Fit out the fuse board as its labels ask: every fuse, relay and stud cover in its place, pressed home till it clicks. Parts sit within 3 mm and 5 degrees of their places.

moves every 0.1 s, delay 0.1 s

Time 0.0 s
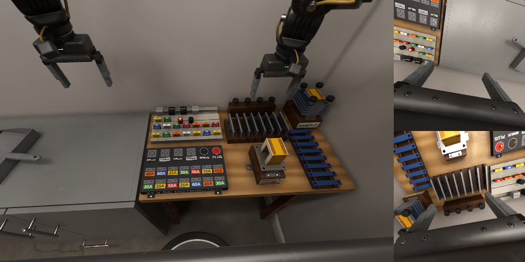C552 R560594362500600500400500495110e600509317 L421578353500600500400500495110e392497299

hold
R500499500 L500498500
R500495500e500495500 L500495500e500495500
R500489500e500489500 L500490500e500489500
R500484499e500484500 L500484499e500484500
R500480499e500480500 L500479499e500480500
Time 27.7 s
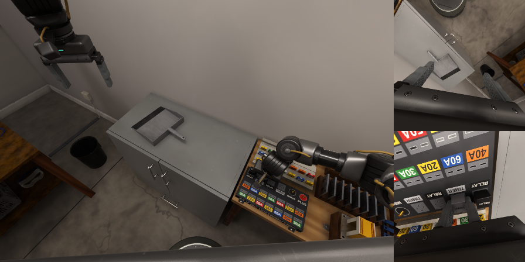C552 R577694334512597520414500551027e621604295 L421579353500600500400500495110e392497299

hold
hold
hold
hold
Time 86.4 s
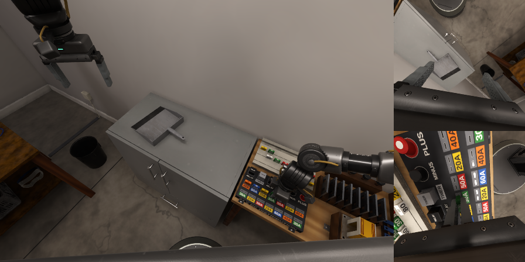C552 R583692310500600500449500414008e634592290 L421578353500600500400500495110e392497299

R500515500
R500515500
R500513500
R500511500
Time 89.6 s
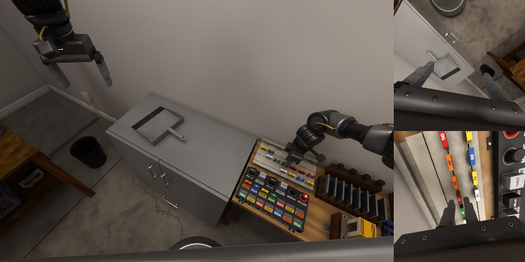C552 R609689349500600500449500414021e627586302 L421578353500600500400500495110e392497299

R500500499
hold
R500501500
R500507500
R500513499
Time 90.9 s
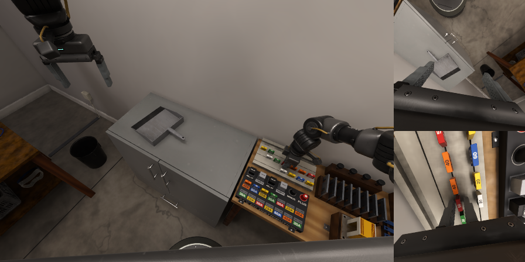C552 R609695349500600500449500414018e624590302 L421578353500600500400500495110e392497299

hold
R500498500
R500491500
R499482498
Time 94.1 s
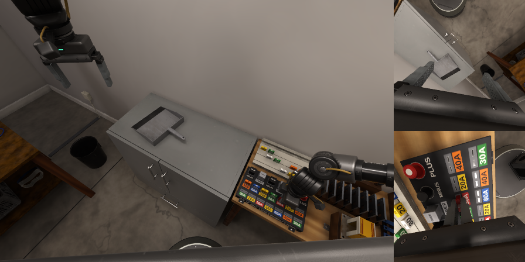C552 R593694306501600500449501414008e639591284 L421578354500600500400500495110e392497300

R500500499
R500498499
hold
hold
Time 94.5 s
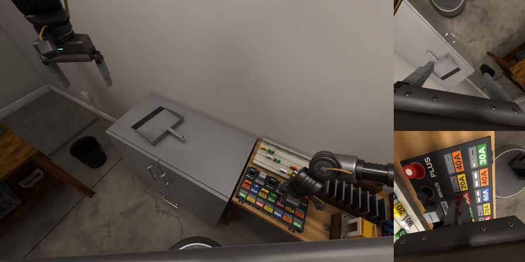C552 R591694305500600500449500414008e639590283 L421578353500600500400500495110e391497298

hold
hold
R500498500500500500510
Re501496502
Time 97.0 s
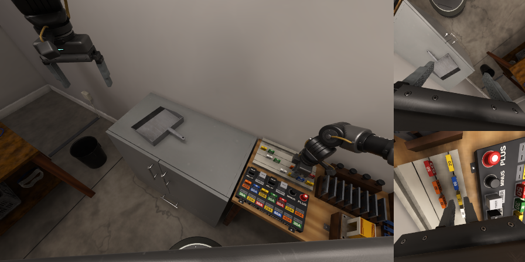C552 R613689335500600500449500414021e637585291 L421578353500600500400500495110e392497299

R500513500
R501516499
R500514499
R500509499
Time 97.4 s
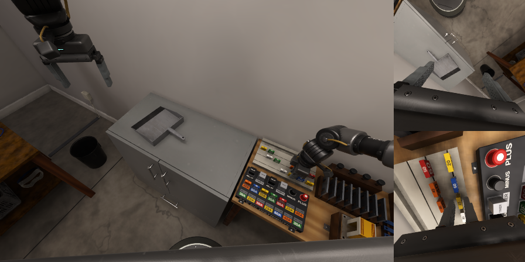C552 R613694335500600500449500414021e635586292 L421578353500600500400500495110e392497299

hold
hold
R500499500500500500479
hold
hold
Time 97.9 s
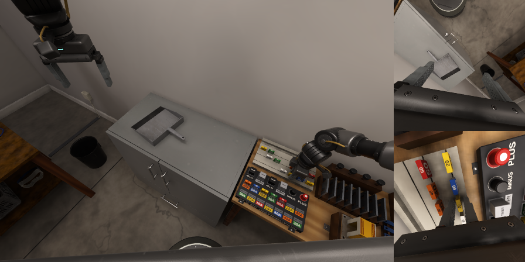C552 R613696335500600500449500414021e634588292 L421578353500600500400500495110e392497299

hold
hold
hold
R499498500
R499491500
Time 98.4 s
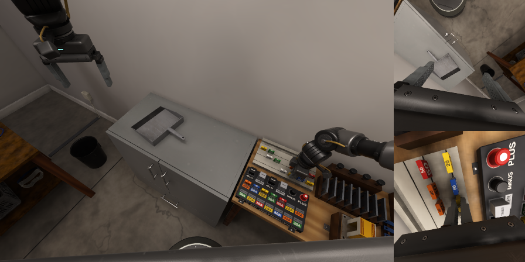C552 R613695335500600500449500414008e634588292 L421578353500600500400500495110e392497299

R499482498
R497473490
R493469478
R487474464
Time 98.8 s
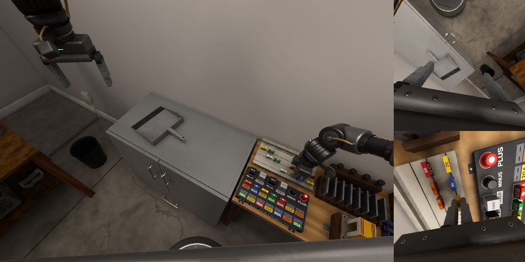C552 R612688332500600500449500414008e637584290 L421578353500600500400500495110e392497299

R483485453
R481495446
R481501446
R483508453e506502486
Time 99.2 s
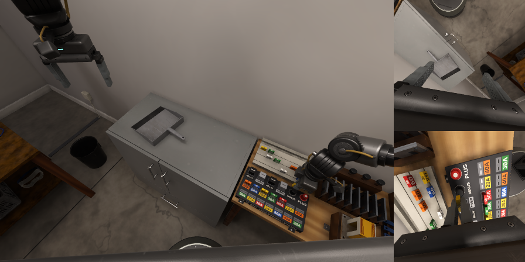C552 R605682314500600500449501414008e644580282 L421578353500600500400500495110e392497299

R486515462
R491518477
R495517489
R499510498
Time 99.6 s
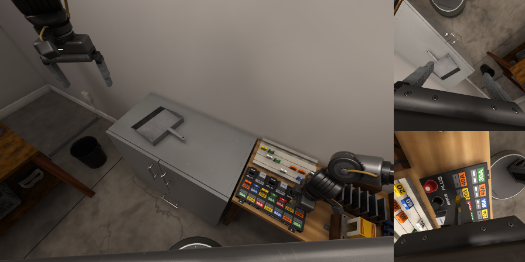C552 R600688301500600500449500414008e646582277 L421578353500600500400500495110e392497299

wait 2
R500500500
hold
R500501500
R501503500
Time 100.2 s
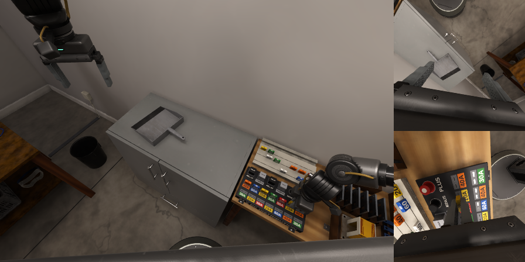C552 R600690301500600500449500414008e645584277 L421578353500600500400500495110e392497299

R501505500
R500506499
R499508499
R500511500
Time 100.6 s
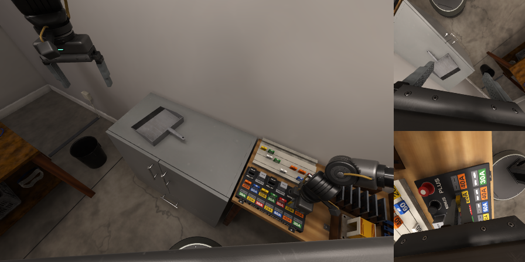C552 R600692300500600500449500414008e645585277 L421578353500600500400500495110e392497299

R500514500
R500515500
R500513500
R500512500
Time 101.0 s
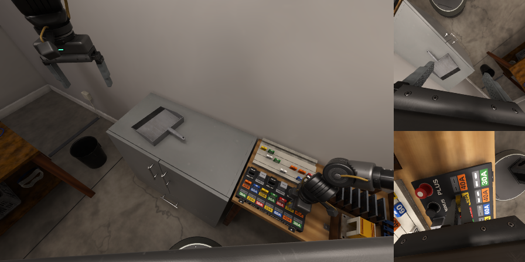C552 R601694301500600500449500414008e645587278 L421578354500600500400500495110e392497300

R500509500
R500502500
R500499500
hold
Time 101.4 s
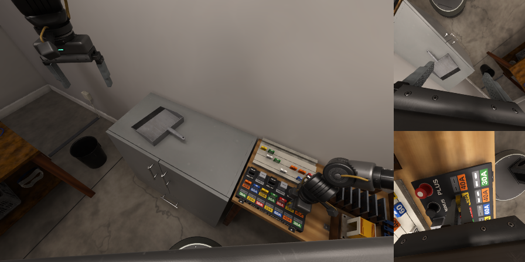C552 R600694301500600500449500414008e644586277 L421578353500600500400500495110e392497299

R500498500
hold
hold
R500498500500500500510
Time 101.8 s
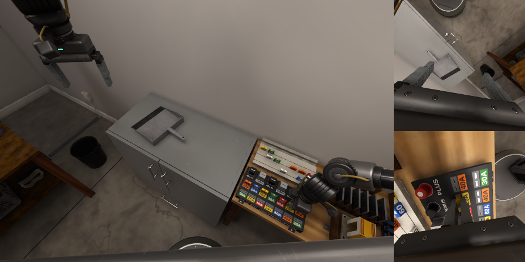C552 R600694301500600500449500414008e644586277 L421578353500600500400500495110e392497299

hold
hold
hold
R499499500
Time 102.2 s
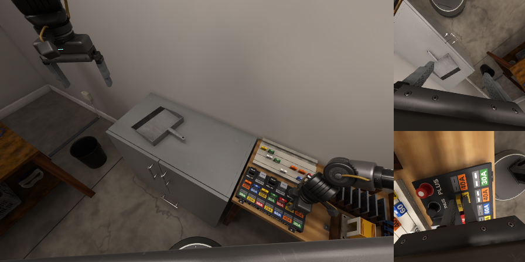C552 R600694301500600500449500414018e644586277 L421578353500600500400500495110e392497299

R500492500
R501483501
R505476507
R510475515500500500503
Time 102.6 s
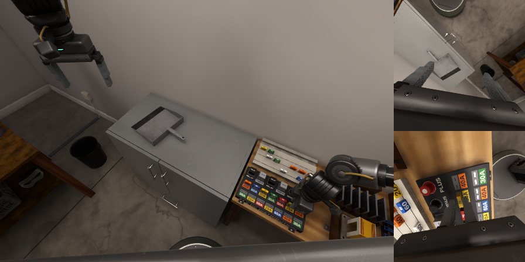C552 R600689301500600500449500414018e645584277 L421578353500600500400500495110e392497299

R519482528
R527492539
R531498546
R532500547e493496517
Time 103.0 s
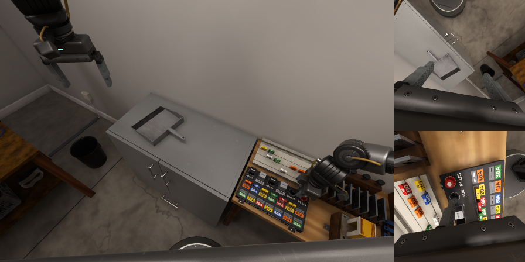C552 R609683313500600500449500414021e646579278 L421578353500600500400500495110e392497299

R532500547
R531501545
R527505540
R522511533
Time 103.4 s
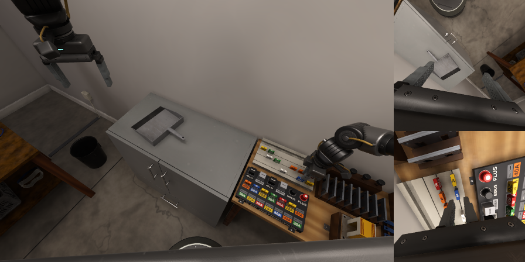C552 R621683331500600500449499414021e643579285 L421578353500600500400500495110e392497299

R514514523
R507514512
R503509503
hold
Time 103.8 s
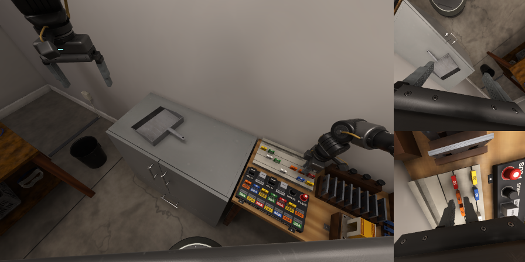C552 R626689339500600500449499414021e637582291 L421578353500600500400500495110e392497299

hold
hold
hold
R500507500
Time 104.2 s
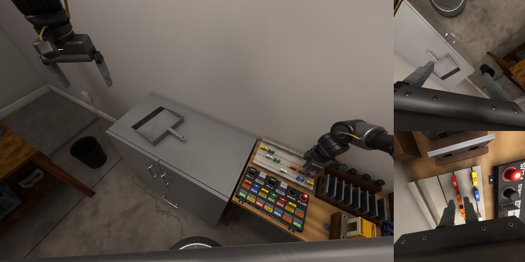C552 R627689339500600500449500414021e637583291 L421578353500600500400500495110e392497299

R500514500
R499517499
R500514499
R500508500
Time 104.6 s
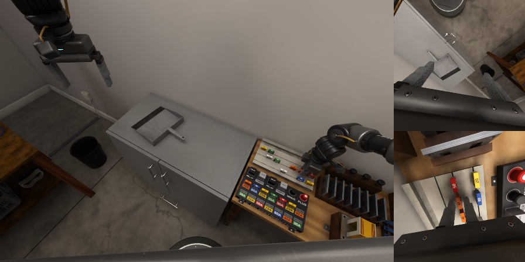C552 R626694339500600500449500414021e635586292 L421578353500600500400500495110e392497299

hold
hold
R500500500500500500479
hold
hold
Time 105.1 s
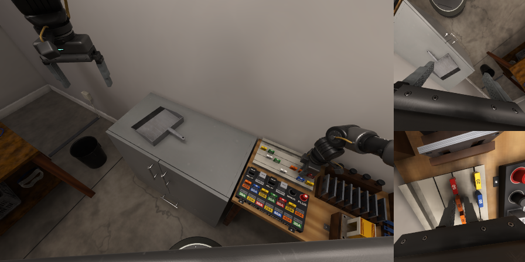C552 R627695339500600500449500414020e635587292 L421578353500600500400500495110e392497299

hold
R500498499
R500491499
R499482498
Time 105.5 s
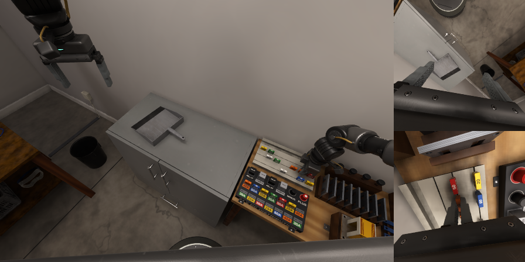C552 R627695339500600500449500414008e635587292 L421578353500600500400500495110e392497299

R496473491
R492469480
R486475466
R481485454
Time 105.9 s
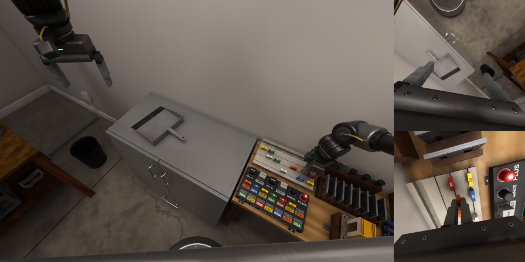C552 R625686335500600500449500414008e640581288 L421578353500600500400500495110e392497299

R479494448e517489474
R478498448
R478500447
R478502449
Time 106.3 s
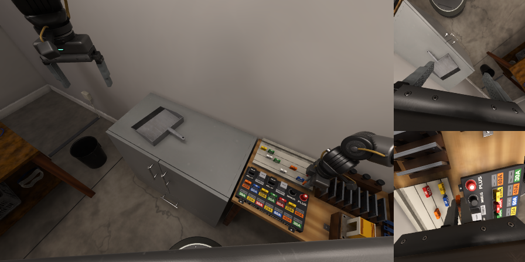C552 R617682316500600500449501414008e647576277 L421578353500600500400500495110e392497299

R481508454
R485515464
R491518477
R496517490
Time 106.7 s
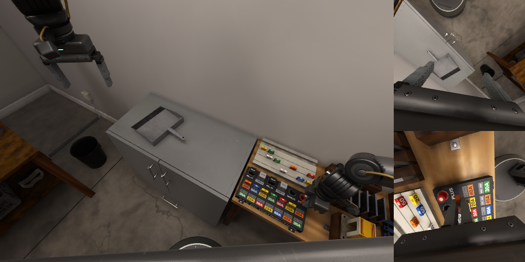C552 R610685298500600500449500414008e650577271 L421578353500600500400500495110e392497299

R499511498
hold
hold
hold
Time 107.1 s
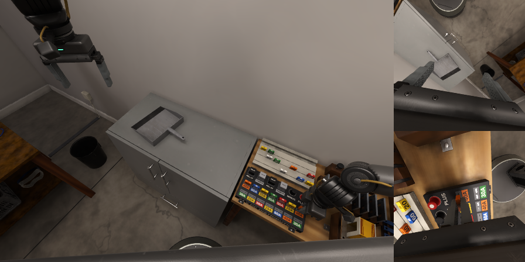C552 R608690296500600500449500414008e649580270 L421578353500600500400500495110e392497299

R500502499
R500504500
R500506500
R500506500
